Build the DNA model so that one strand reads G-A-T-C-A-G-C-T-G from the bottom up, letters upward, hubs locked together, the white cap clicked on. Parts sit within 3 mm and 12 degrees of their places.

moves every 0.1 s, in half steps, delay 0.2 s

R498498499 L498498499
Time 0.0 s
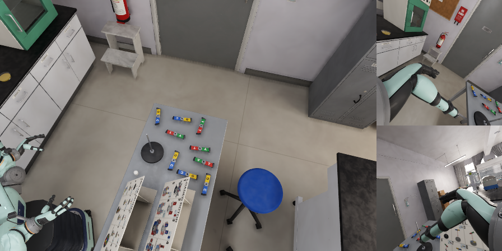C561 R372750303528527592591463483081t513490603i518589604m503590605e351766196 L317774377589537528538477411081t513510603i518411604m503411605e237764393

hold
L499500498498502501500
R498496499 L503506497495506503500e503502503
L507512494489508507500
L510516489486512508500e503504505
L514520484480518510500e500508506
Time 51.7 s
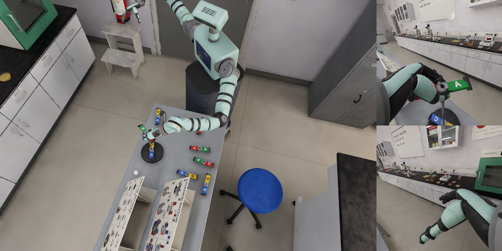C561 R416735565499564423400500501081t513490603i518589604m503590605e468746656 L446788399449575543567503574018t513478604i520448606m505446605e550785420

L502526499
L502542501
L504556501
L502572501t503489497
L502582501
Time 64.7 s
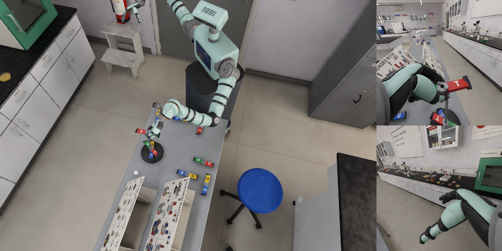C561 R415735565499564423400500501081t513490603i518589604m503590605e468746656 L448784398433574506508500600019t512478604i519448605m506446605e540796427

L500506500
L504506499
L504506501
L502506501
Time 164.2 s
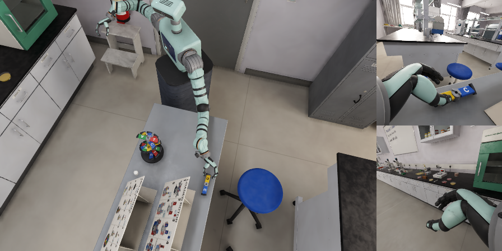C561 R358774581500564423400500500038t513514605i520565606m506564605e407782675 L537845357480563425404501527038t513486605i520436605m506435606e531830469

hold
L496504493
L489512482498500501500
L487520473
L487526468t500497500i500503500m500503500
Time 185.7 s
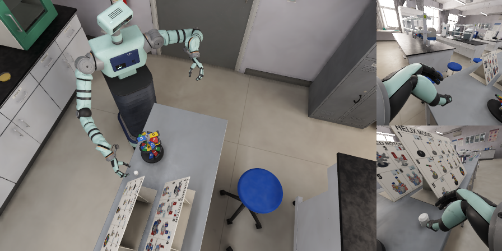C561 R413846364578562493492500400038t513514605i520565606m506564605e336820450 L512774489462564434414500551037t513486605i520436605m506436605e517783595

R535524499t500506500i500496500m500497500
R531524500t500508500i500494500m500495500
R525518502t500508500i500494500m500495500
R515510500t500507500i500494500m500495500
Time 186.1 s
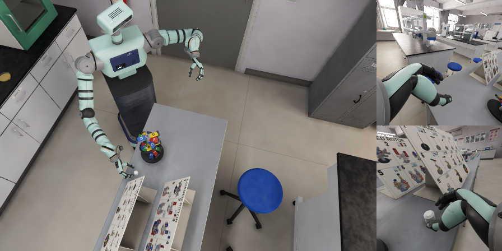C561 R419851364578562493492500400037t513514605i520564606m506564605e343820450 L512774489462564434414500551037t513486605i520436605m506436605e517783595

R506502500t500506500i500494500m500494500
R501500502t499505500i500494500m500494500
R498500501t499500499i500499499m500494499
Rt500508498i499496499m500498499
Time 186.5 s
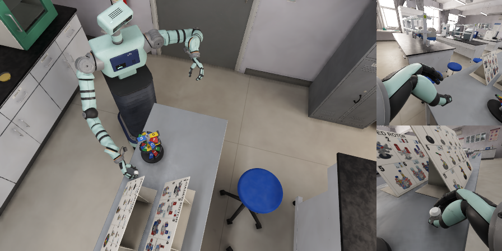C561 R423854364578562493492500400023t513523605i520557606m506558606e347820450 L513774489462564434414500551037t513486605i520436605m506436605e517783595

Rt501515496i499493498m499496498
R499498502t502521493i498491497m499494497
Rt501519494
R498496501i498490497m500492497
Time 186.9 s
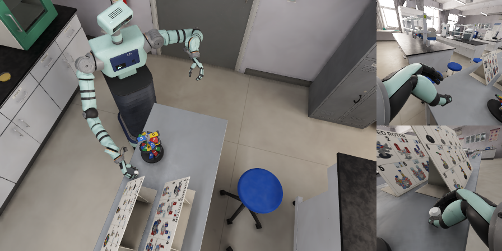C561 R423854364578562493492500400020t513523605i520556606m506556605e347820450 L513774490462564434414500551037t513486605i520436605m506436605e517783595

R498484501
R499468502501500502500
R498446507501502502500
R497428511501502502500
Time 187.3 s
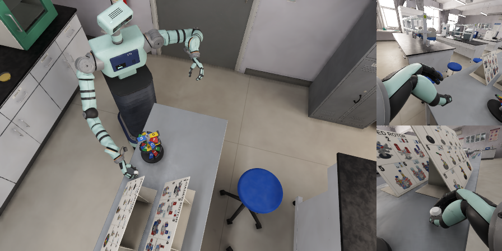C561 R423853364578562493492500400019t513525605i520556605m505556605e347820450 L513774489462564434414500551037t513486605i520436605m506436605e517783595

R496412518501502504500
R495400522500502506500
R495396522500502508500
R497394521502502506500
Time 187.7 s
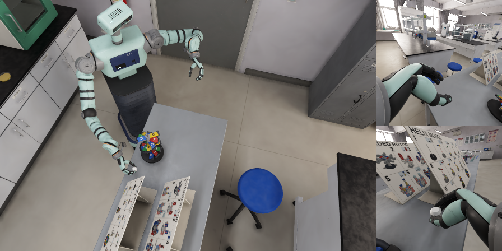C561 R423839366576564493490500400019t513525605i520556605m506556605e344820450 L512774489462564434414500551037t513486605i520436605m506436605e517783595

R504392522502500506500
R508394521
R515394519501500504500
R521398517
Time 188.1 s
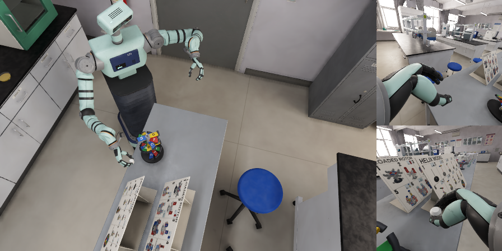C561 R423816371573568491488500401019t513525605i520556605m506556605e344816446 L512774489462564434414500551037t513486605i520436605m506436605e517783595

R527408522500498500500
R531420531e530462480
R532434550499496498500
R531450568
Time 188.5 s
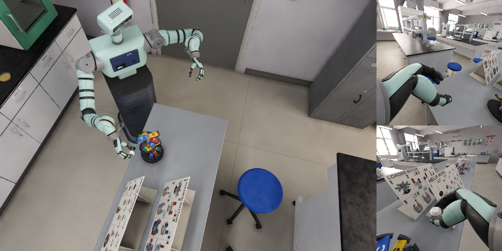C561 R427795375571570492489500401019t513525605i520556605m506556605e350807441 L513774489462564434414500551037t513486605i520436605m506436605e517783595

R525468572
R519480565500498500500
R512490553
R508494537501498498500
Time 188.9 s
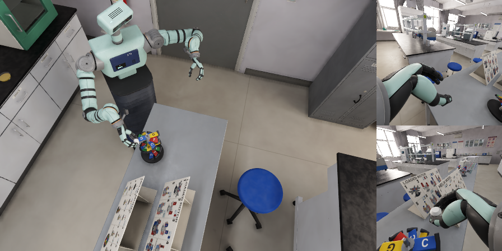C561 R434784388572569492490499401019t512525605i520556605m506556605e355805440 L513774490462564434414500551037t513486605i520436605m506436605e517783595

R504496522
R499496513
R498496509
Rt503517495
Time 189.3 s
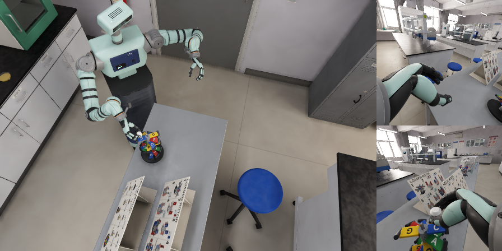C561 R437783396573568493491500400019t512525605i520556605m506556605e358807441 L513774490462564434414500551037t513486605i520436605m506436605e517783595

R497498503
R497498503
hold
hold
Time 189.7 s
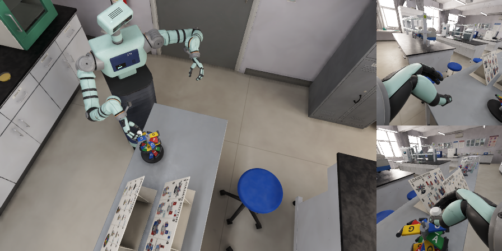C561 R437783397573568494491500400019t513525605i520556605m506556605e358807441 L513774490462564434414500551037t513486605i520436605m506436605e517783595

R507498504
R519498507498498499500
R527500509495498497500
R532502512495500495500
